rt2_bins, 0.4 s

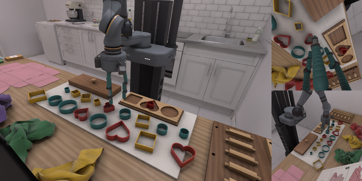R 457 98 80, -1 1 -100, -99 -16 1, 63. Camera 901 440 437, -76 -41 -50, -49 87 4

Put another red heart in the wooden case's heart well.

0 141 112 112 128 128 71 128
